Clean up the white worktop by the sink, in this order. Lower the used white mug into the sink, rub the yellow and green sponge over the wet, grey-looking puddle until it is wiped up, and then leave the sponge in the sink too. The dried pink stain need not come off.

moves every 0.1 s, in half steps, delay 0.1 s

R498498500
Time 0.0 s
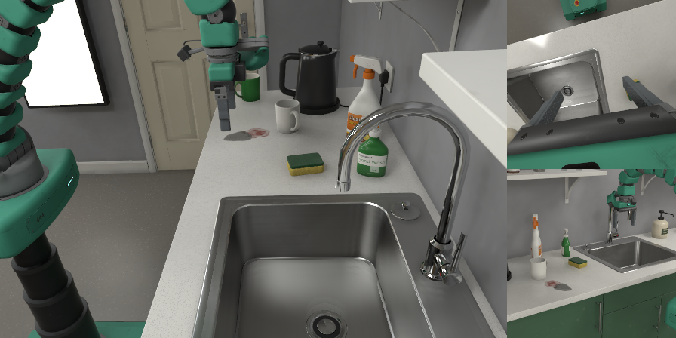C531 R482586456501600500505500600110e424504461

R503500514500500498500
R507504533500502496500
R514508561499504494500
R520512583499506490500
R523516600499506488500
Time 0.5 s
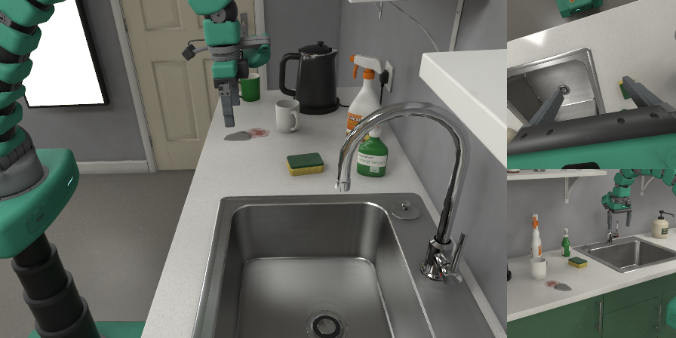C531 R485588466504600500508500600110e425504466

R524516604499506486500
R526516606499506486500
R526514606499506486500
R528514606499506486500
R526516606501506488500
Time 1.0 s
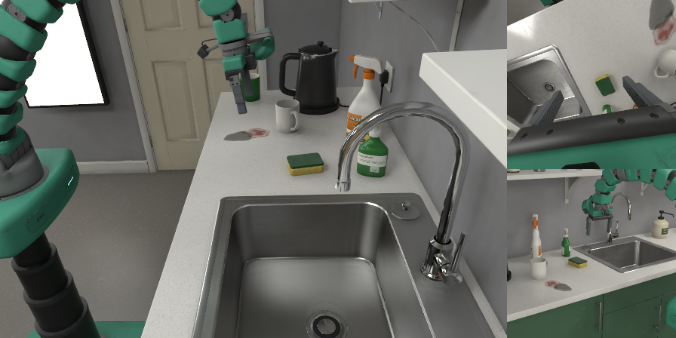C531 R492593495516599497514501599110e425508487

R526516606501506488500
R526514604499506486500
R526512606499506484500
R528514606499506486500
R528516606499506486500
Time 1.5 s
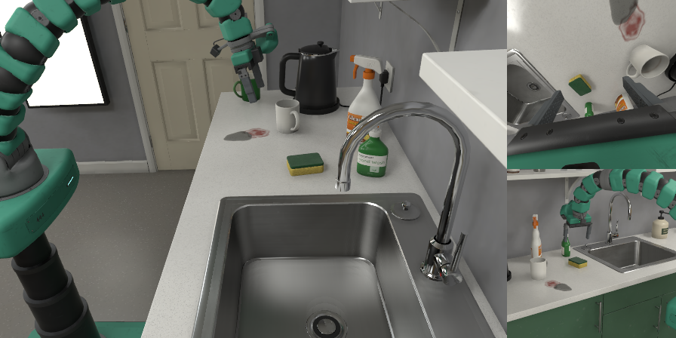C531 R499598524526596494520501598110e427517507

R528514608499504486500
R526518606499504486500
R531522604499506486500e526570560
R535534595499506486500e528572568
R540546583499506486500e529574574
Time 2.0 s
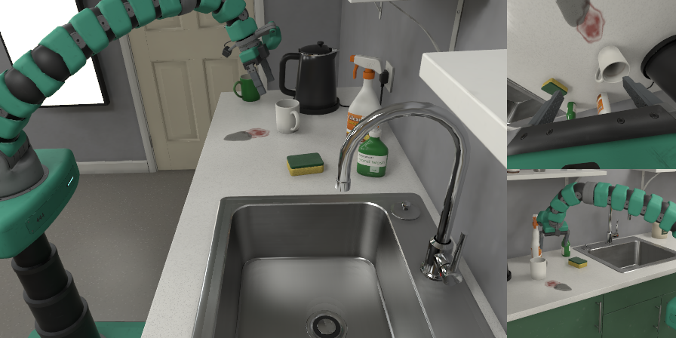C531 R508604552537592490525500597110e433534524

R540550561497506488500e520576560
R533548531497504490500
R525534510499502492500
R516520499499500494500
R508510499500500496500
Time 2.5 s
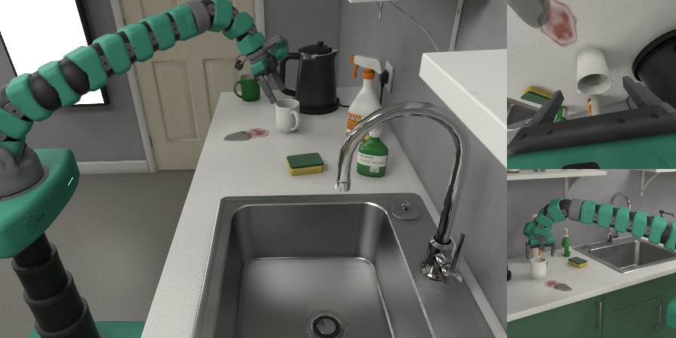C531 R516617563543589487529500596110e439553536

hold
hold
hold
hold
hold
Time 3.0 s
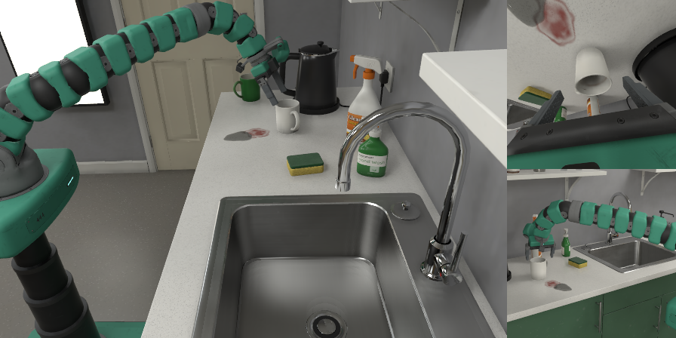C531 R517618563544589487529500596110e439554537

hold
R498494500
hold
hold
hold
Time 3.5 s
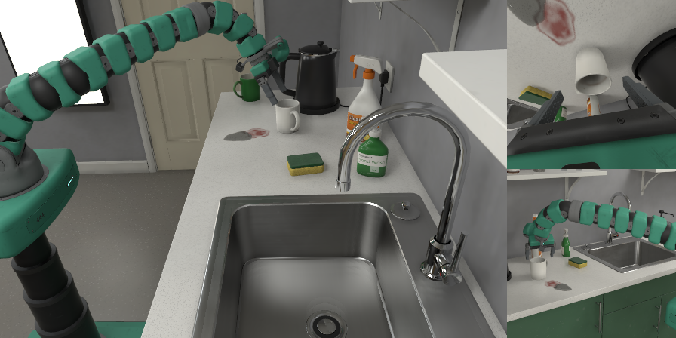C531 R517617563544589487529500596110e439553536

R506512497
R514528495
R524544494
R526546496
R524542498
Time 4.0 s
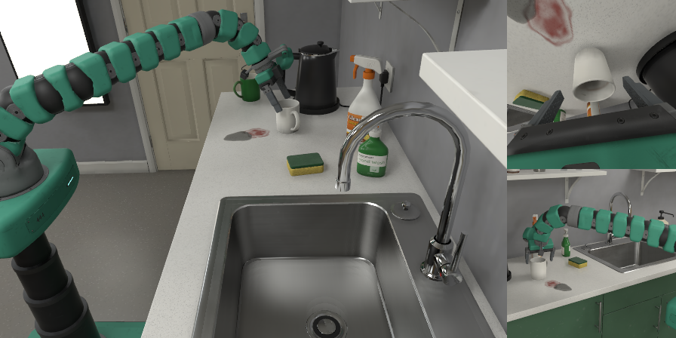C531 R521625562544589486529500596110e442560536

R518532498
R510518499
R506510497
R502502498
hold
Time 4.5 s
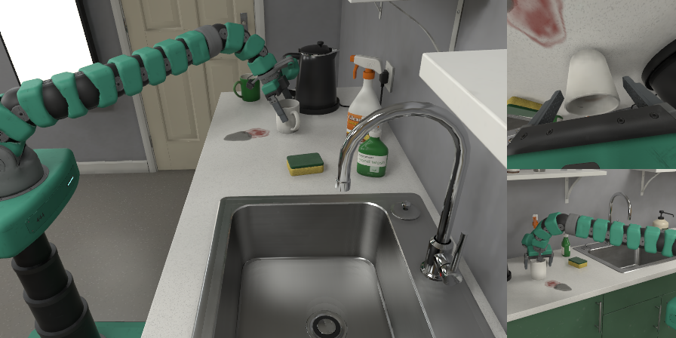C531 R525632562544589486529500596110e446570536

hold
hold
R498496500500500500460
R498496500500500500460
R500496500500500500460
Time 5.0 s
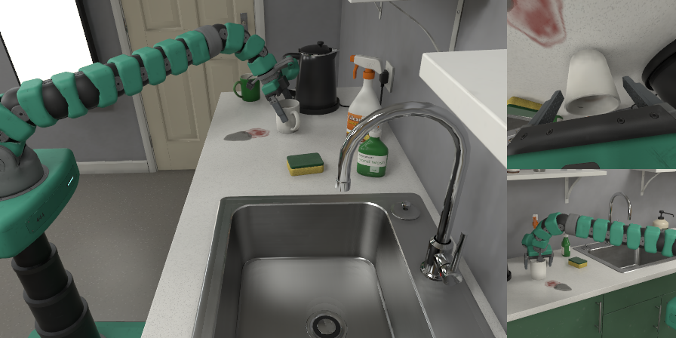C531 R525632562544589486529500596110e446570536

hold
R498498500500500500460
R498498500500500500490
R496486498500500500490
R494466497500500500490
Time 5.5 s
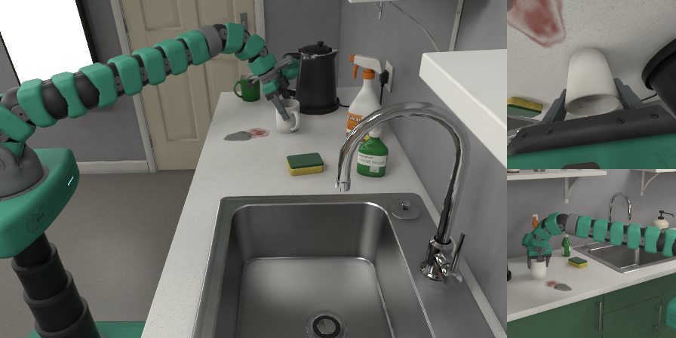C531 R525632562544589487529500596078e446570536

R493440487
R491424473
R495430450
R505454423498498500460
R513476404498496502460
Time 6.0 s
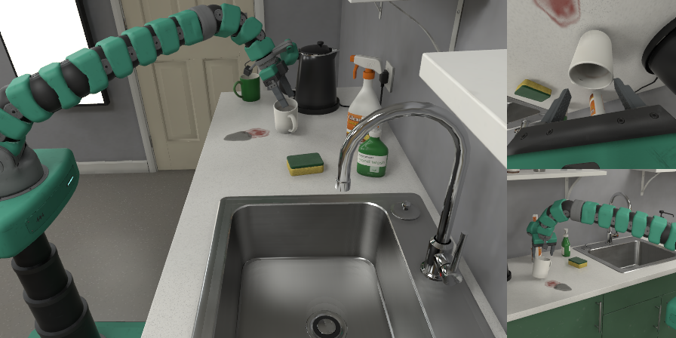C531 R524617553545588487529500596080e444555531

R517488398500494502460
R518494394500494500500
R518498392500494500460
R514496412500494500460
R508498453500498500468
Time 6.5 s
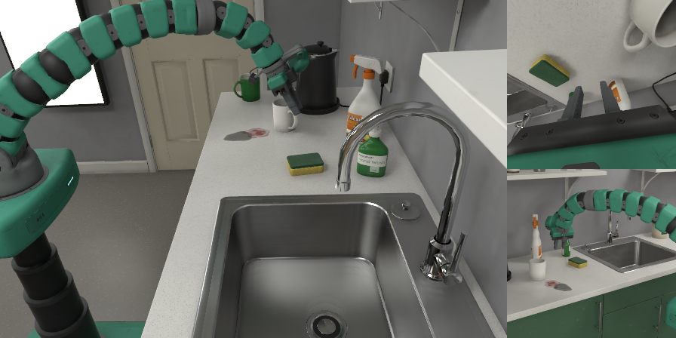C531 R529615524545589489523500597018e445541513

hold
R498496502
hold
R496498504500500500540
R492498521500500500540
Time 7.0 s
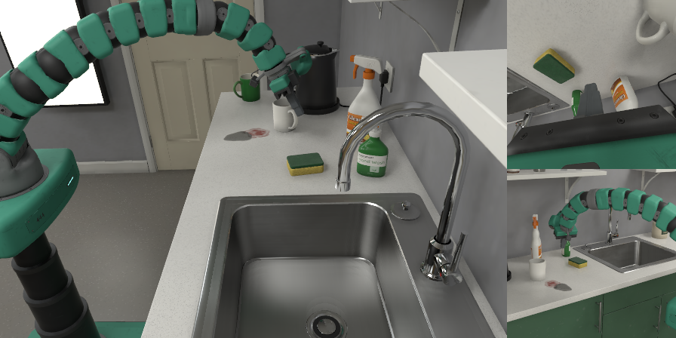C531 R530615521545589489523500597000e445540509

R484498542500500500540
R474498569500500500540
R470498585500500500540
R466498593500500500533
R465500598
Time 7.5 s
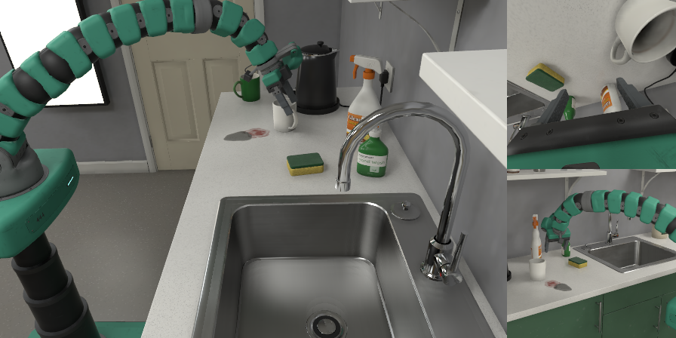C531 R524616538545589489523500597103e442541518

R465500600
R468504591
R479512578
R493528557
R511546529
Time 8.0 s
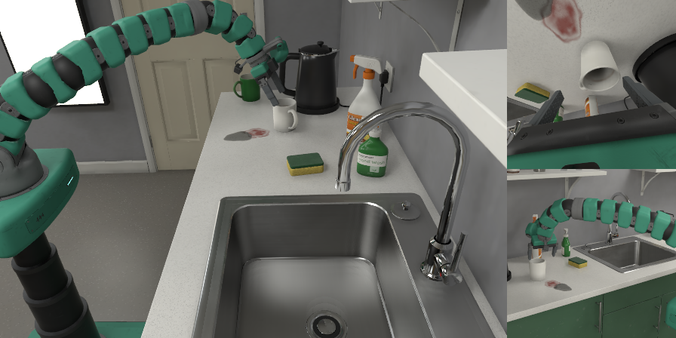C531 R516618562545589489523500597110e438549534

R519554512
R522552502
R520540496
R514526495
R510510497
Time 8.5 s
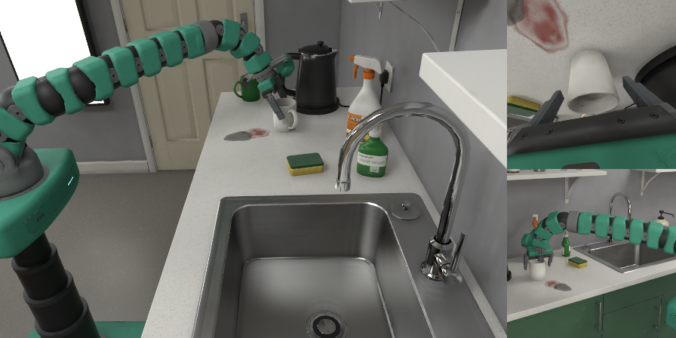C531 R521632564544589489523500597110e443565536

R502500500
hold
hold
R500496500500500500460
R500496500500500500460
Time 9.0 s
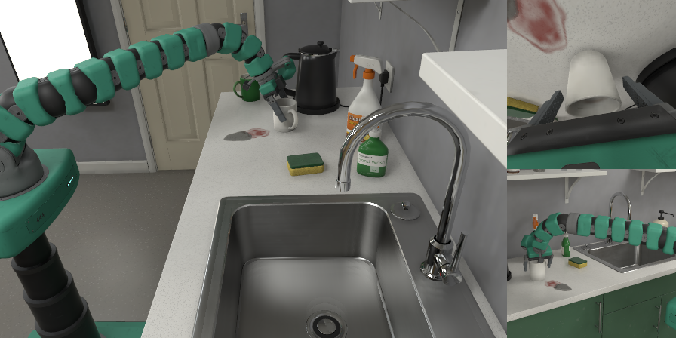C531 R522633564545589489523500597110e444567536

R500496500500500500460
R498496500500500500460
R498496500500500500490
R496490498500500500490
R496482498500500500490
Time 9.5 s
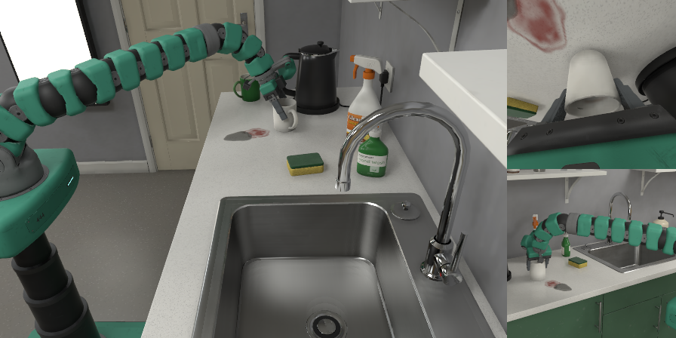C531 R522633564545589489523500597078e444567536

R496470496
R496466496
R494466497
R494474499
R496484498
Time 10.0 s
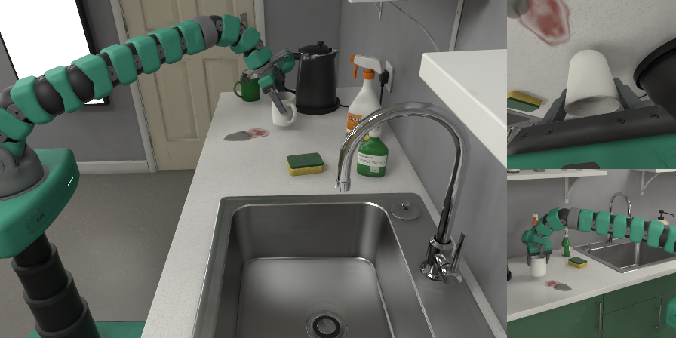C531 R522626564545589490523500597078e443562535

hold
R498496500
hold
hold
R499486488
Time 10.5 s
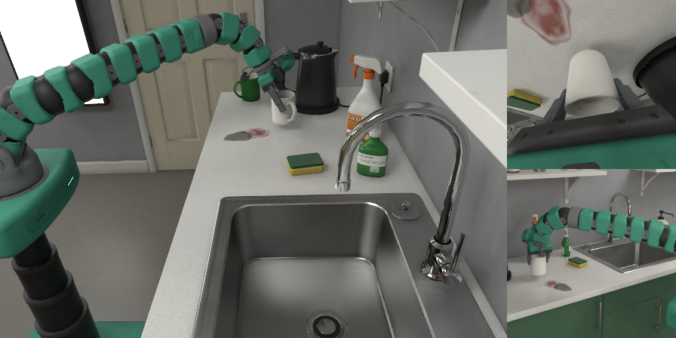C531 R521625563545589489523500597078e443561535

R498470474
R499456448
R503452423
R511460403
R517476396
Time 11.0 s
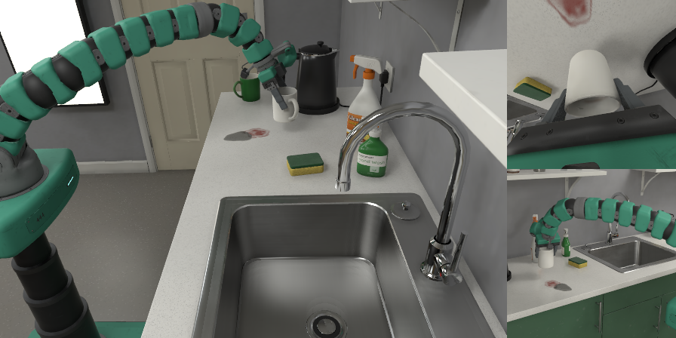C531 R522617550545589490523500597078e442549528

R518490392
R522490390
R520496392
R520496392
R520492392
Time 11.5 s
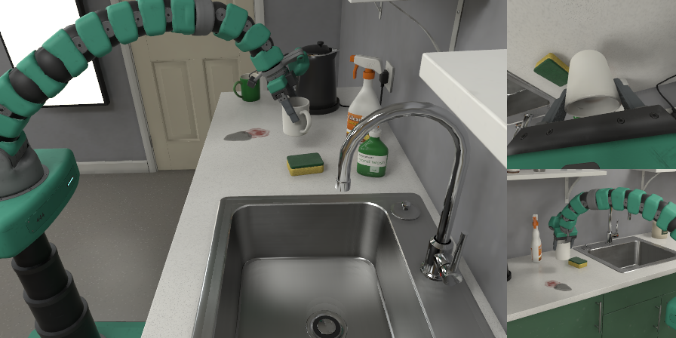C531 R528616520545589490523500597078e444539510

R520492392
R522496392
R520496392
R520496392
R520496392
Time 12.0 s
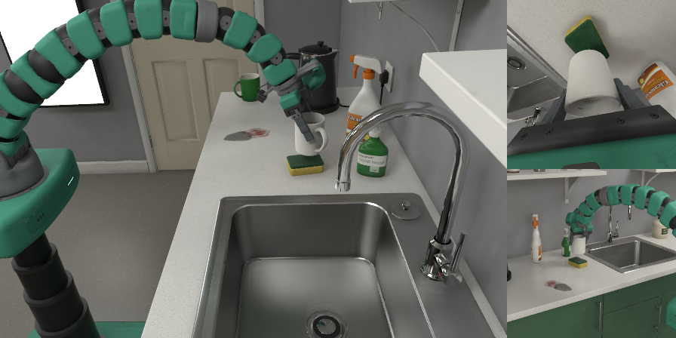C531 R535616490545589490523500597078e449537490

R520496392
R520494392
R520492392
R522492394
R520496394
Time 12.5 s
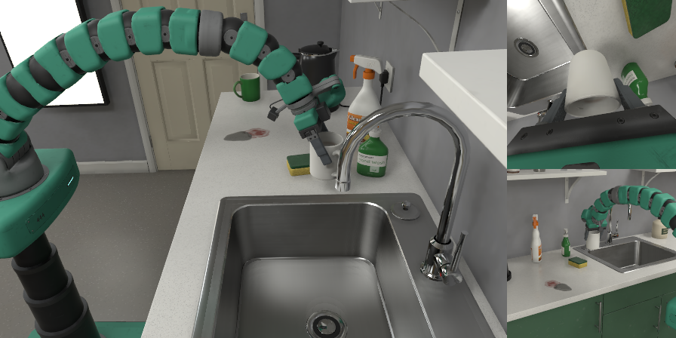C531 R541616459544589490523500597078e453540470

R520502392
R521512396
R519532402
R517558420500500498500
R511580441
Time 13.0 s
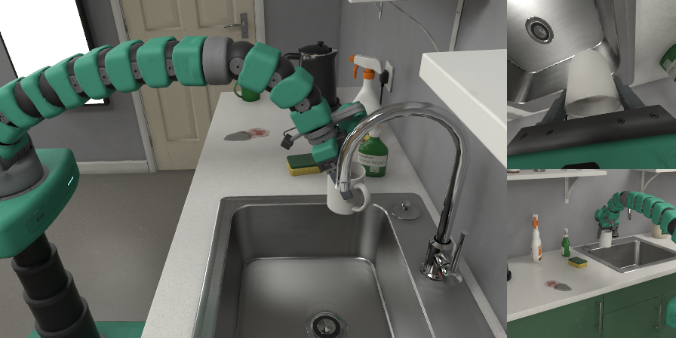C531 R547622431544589489523500597078e459551451

R503596468
R501604486
R496608498
R496606502
R496588504
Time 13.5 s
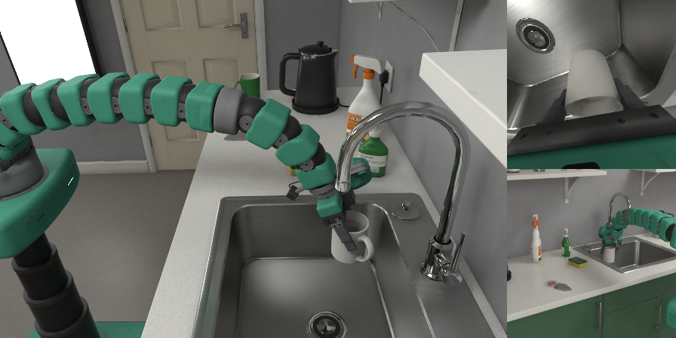C531 R549651423545589489523500597078e463572445

R496568504
R498544504
R498522504
R496506502
R496500502
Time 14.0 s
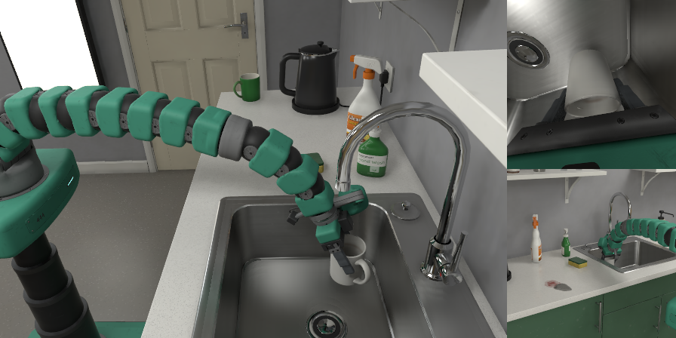C531 R549666424545589489523500597078e465584445

hold
hold
hold
hold
R498512500
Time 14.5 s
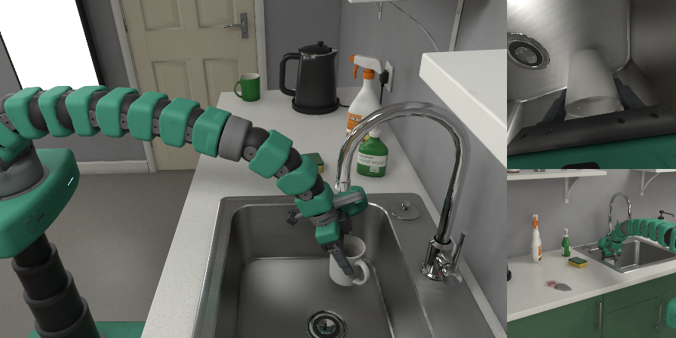C531 R549666424545589489523500597078e465585445

R498530500
R498536500
R496530500
R496520500
R498512500
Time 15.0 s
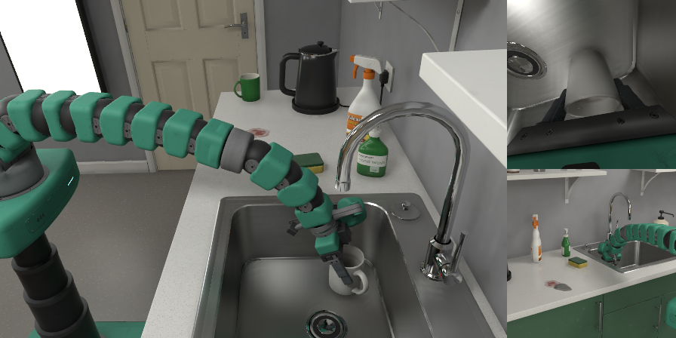C531 R548675424545589489523500597078e465591445

R498504500
hold
hold
R498504500502500502524
hold
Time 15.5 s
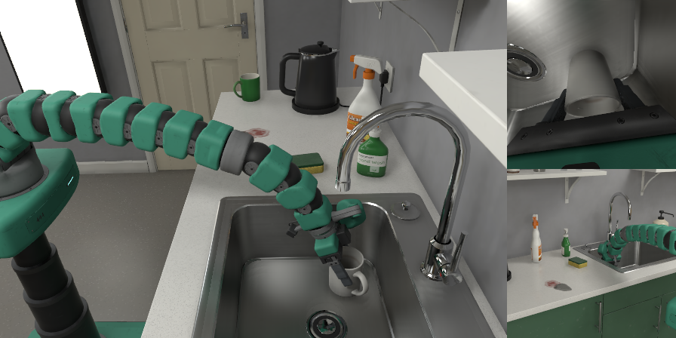C531 R548675424545588489523500597078e465593445

R500504500500500500500
hold
hold
hold
R498484500
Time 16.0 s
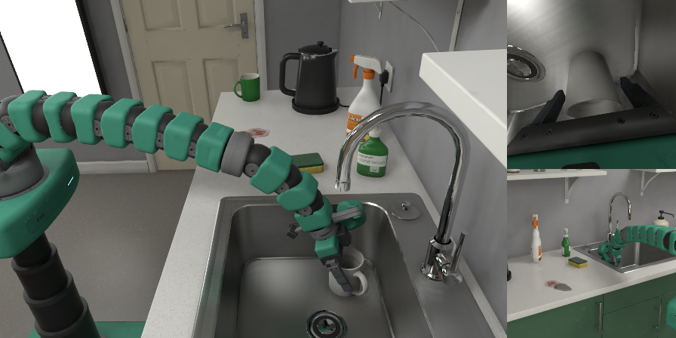C531 R549676424545589489523500597102e465594445

R498464500
R498436500
R500408500
R498392500500498502500
R498386500503494506500
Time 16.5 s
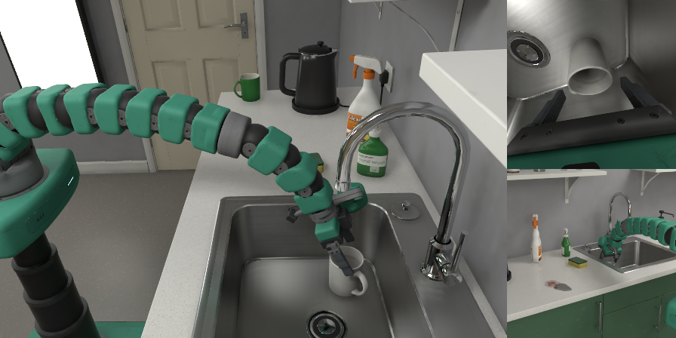C531 R548661424545588489522500597102e464583445

R496388504503490510500
R495388512501490512500
R489394531501490512500
R484402550503490510500
R476424572503490510500
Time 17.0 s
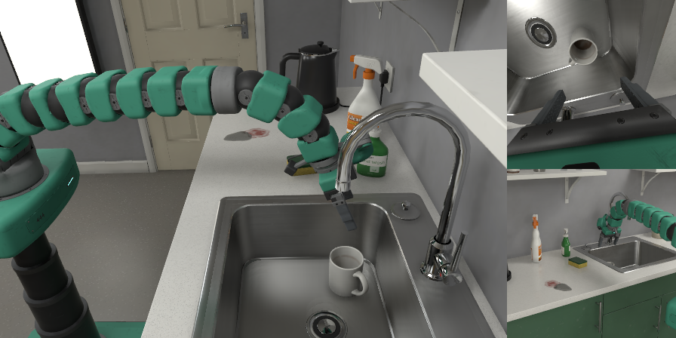C531 R547631429539592494514500599102e463565445

R470450591501490510500
R465472604501490512500
R466484610501490512500
R466498610501488512500
R468500609501488510500
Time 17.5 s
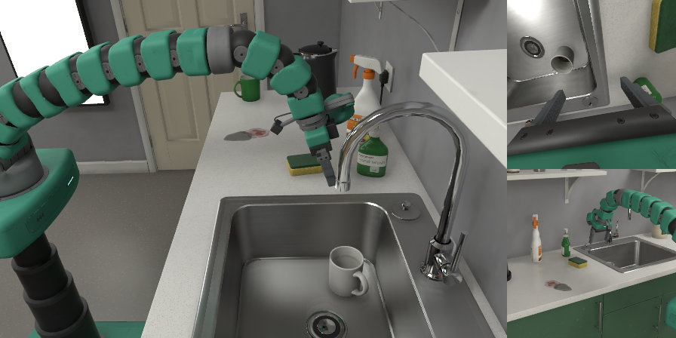C531 R539622455530595498504500600102e460550459

R466496608501490510500
R464500610501490510500
R466506608501490510500
R469514601501490510500
R478524586499490508500
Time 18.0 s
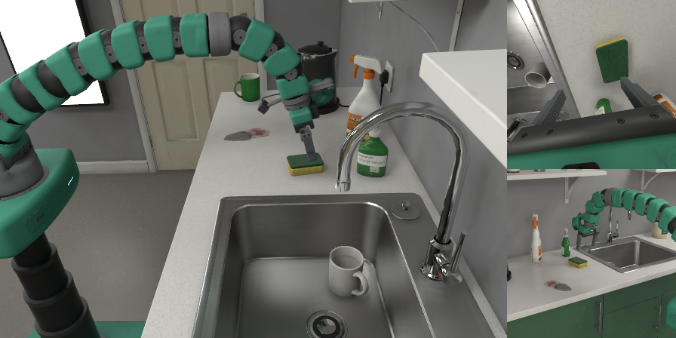C531 R530624485522597501494500600102e457545476

R489534555501494506500
R497534528501496506500
R499526514
R498512504
hold
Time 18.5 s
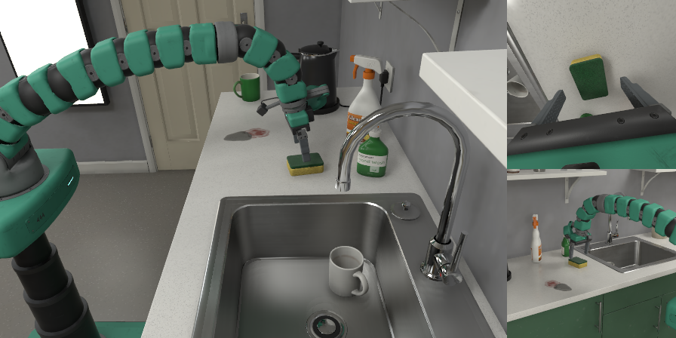C531 R528632496517599501489500599102e459552485

hold
hold
R502514500500498500494
R506532499500498500488
R506542499
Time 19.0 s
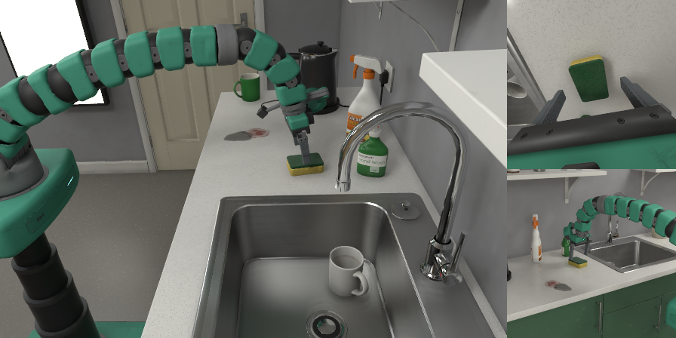C531 R528635496517599502488500599102e459553485

R504538500500502500488
R502528500
R502514500
R500502500
hold
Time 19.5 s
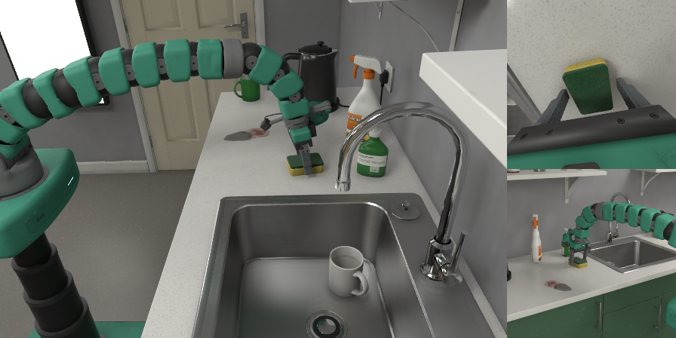C531 R530643496517599502489500599088e462560485

hold
hold
hold
R498496500500498500460
R498496500500498500460
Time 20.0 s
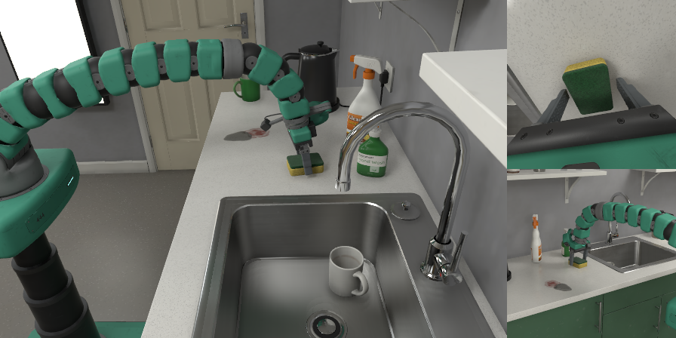C531 R530643496517599502489500599088e462560485

R498496500500500500460
R498496500500502500460
R498498500500500500490
R500498500500500500490
R498498500500500500490
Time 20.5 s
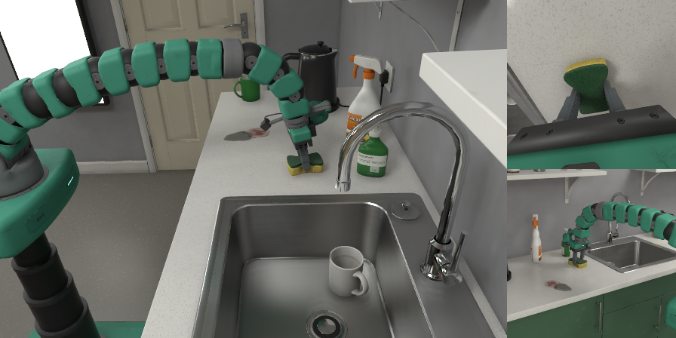C531 R530643496517599502489500599041e462560485

R498498500500500500490
hold
hold
R496488502500500500496
R494468505
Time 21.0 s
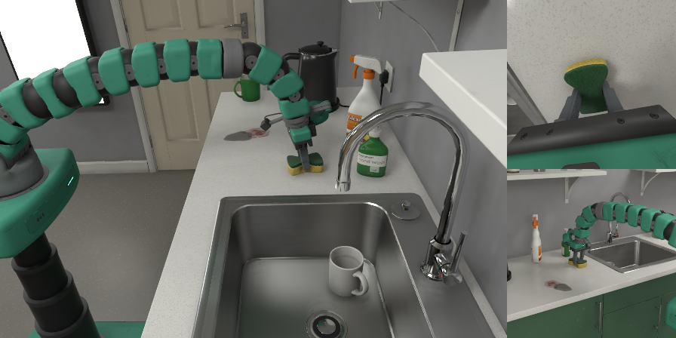C531 R530643496517599502489500599038e462560485

R483452516
R469448531
R450460549500500500500
R437476562
R426492573
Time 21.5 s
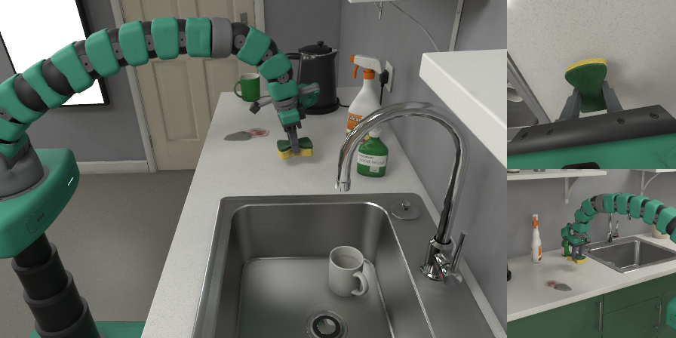C531 R521632504518598502489500599036e456548490

R422496575
R423498577
R423498577
R424506575
R426510575
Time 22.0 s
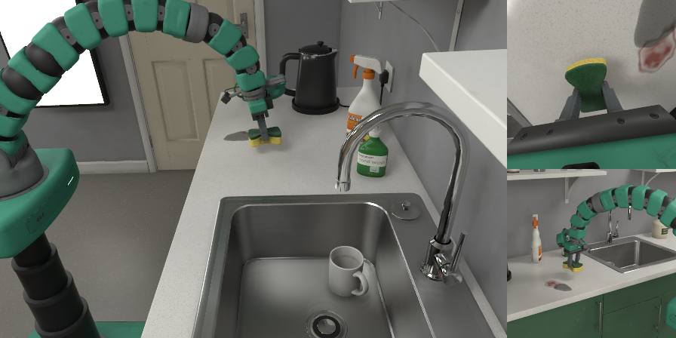C531 R501633526518598502489500599036e441538506

R435514562
R452516549
R467518531
R482512518
R491504509
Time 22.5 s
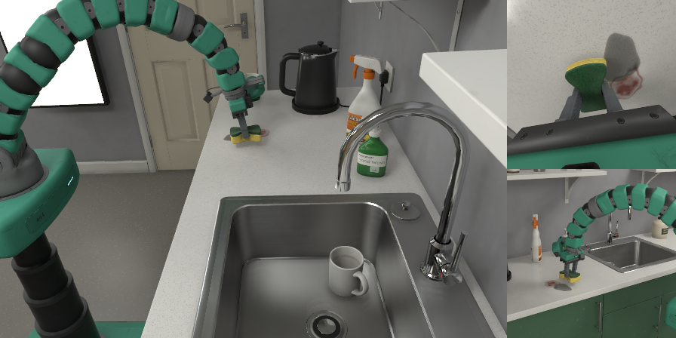C531 R487638539517599502489500599036e431536519

R496498504
hold
hold
hold
R499514506
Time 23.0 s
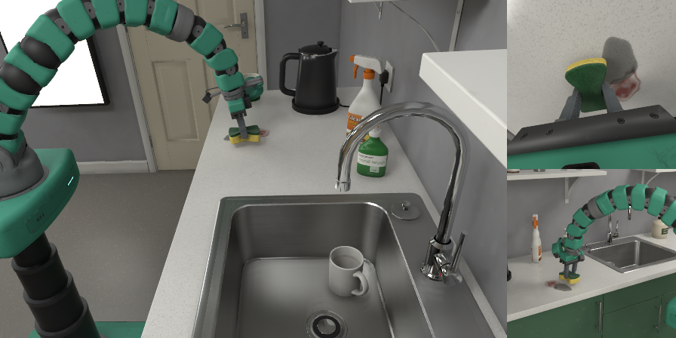C531 R486638540517599502489500599036e431537520

R497528512
R498526522
R495514533
R492508549
R491504561
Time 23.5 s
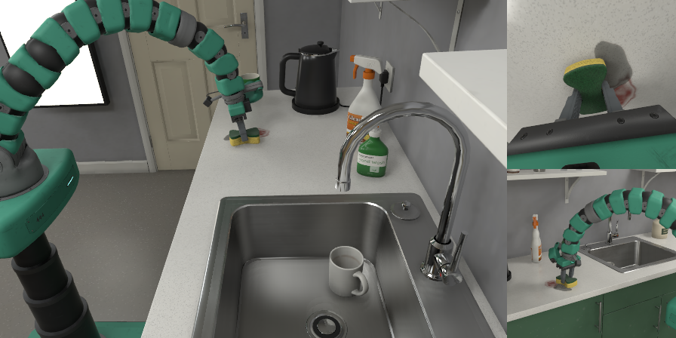C531 R486643546517599501489500599037e432541524

R490502567
R490500567
R485502558
R478502548
R466500527
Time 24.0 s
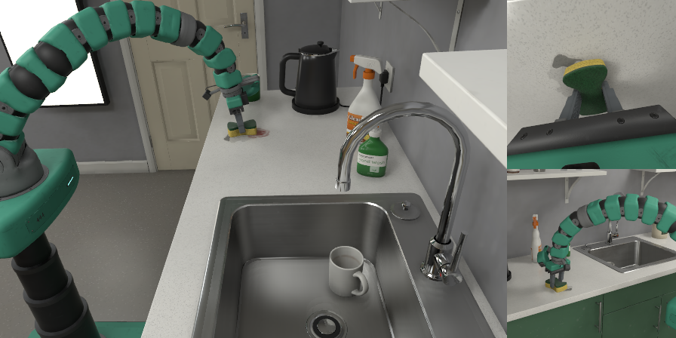C531 R483644562517598501489501599037e430546533

R458500504
R466500479
R478500458
R493498442
R502500434
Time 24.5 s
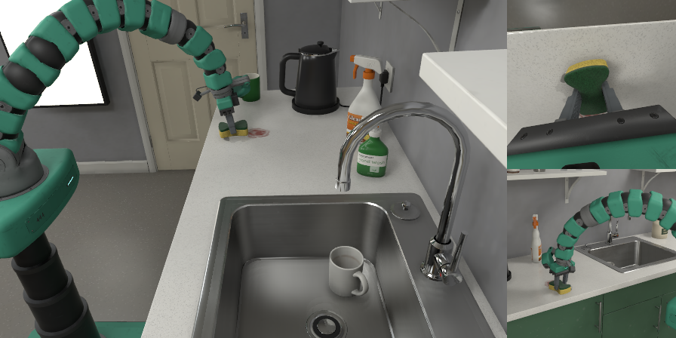C531 R476643559517598503489499599037e424542534

R506500433
R506500433
R508492433
R510482437
R514464436
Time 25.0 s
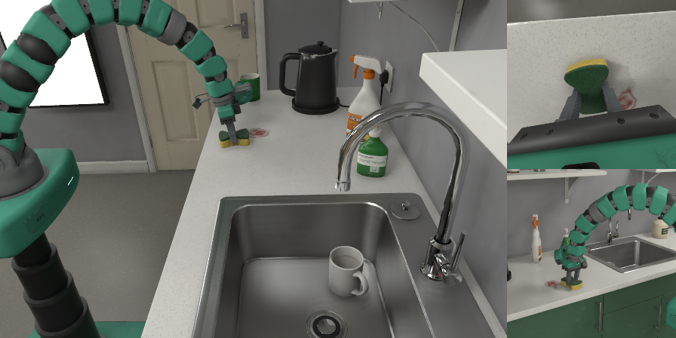C531 R478643541517599503489499599037e426537524

R520450432
R525450421
R527458417
R523468426
R517480446
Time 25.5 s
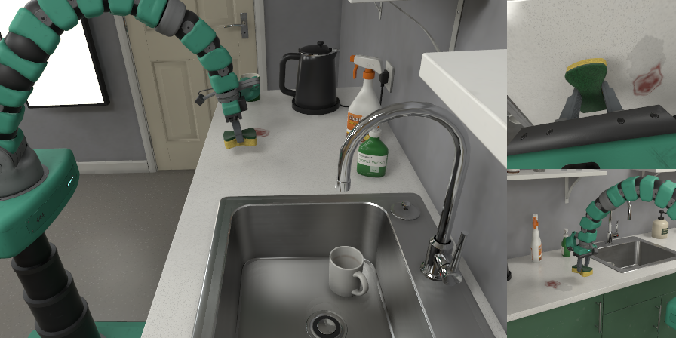C531 R484632521517598503489499599036e429528508

R511490467
R504494482
R501496492
hold
hold
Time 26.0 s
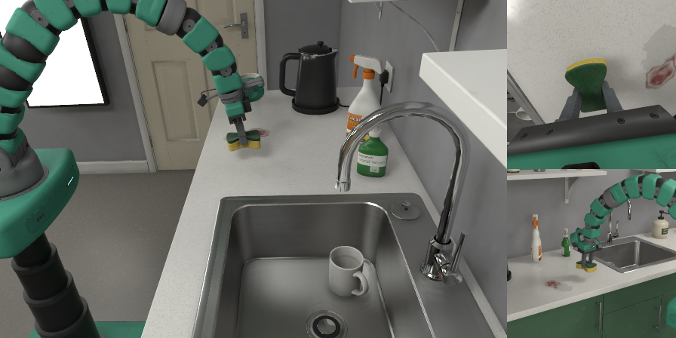C531 R487630514517599502489500599036e430527502

hold
R504498482500502500500
R512498459500504500500
R522496434500506500500
R528496415500508500500
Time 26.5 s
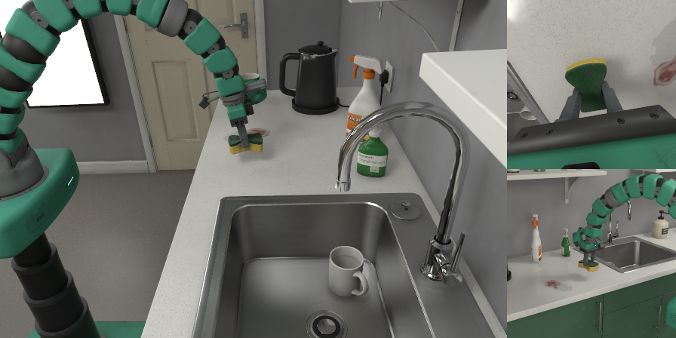C531 R489630508517599502491500600036e432527499

R532498405500508500500
R533498401500508498500
R533496401498510498500
R535494400498510498500
R535496402500508498500
